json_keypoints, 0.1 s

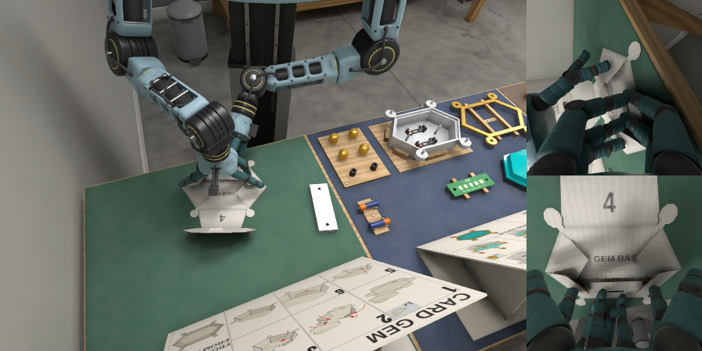R 363 -74 25, -13 -1 -99, 4 -100 0, 112, tips 19 -92 115, 19 93 115, -19 60 134, -19 -62 132. L 326 -75 28, 79 -29 -54, -50 19 -84, 0, tips 19 18 130, 19 9 116, -19 8 116, -19 15 130. Base. Camera 778 33 654, -57 -1 -82, -5 100 2
{"right": {"points": [379.4, -73.3, 144.0, 360.7, -8.3, 25.1, 366.0, -139.9, 25.2], "thumb": [18.6, -92.2, 115.1], "index": [18.6, 92.9, 114.6], "middle": [-18.6, 60.3, 134.2], "ring": [-18.6, -61.9, 131.8]}, "left": {"points": [231.6, -39.9, 93.1, 321.4, -72.6, 19.8, 331.5, -76.4, 36.7], "thumb": [18.5, 18.0, 130.1], "index": [18.6, 9.4, 116.0], "middle": [-18.6, 8.1, 116.2], "ring": [-18.6, 15.4, 129.5]}, "base": [0.0, 0.0, 0.000]}

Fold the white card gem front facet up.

{"right": {"points": [365.9, -72.6, 141.4, 354.8, -7.8, 21.4, 362.9, -139.1, 21.9], "thumb": [18.6, -91.4, 115.8], "index": [18.6, 92.9, 114.5], "middle": [-18.6, 57.3, 135.3], "ring": [-18.6, -62.7, 131.8]}, "left": {"points": [232.5, -39.6, 89.4, 321.9, -72.5, 15.8, 332.1, -76.3, 32.6], "thumb": [18.5, 21.3, 131.4], "index": [18.6, 9.8, 115.7], "middle": [-18.6, 9.9, 115.4], "ring": [-18.6, 20.2, 131.0]}, "base": [-0.1, 0.0, 0.000]}
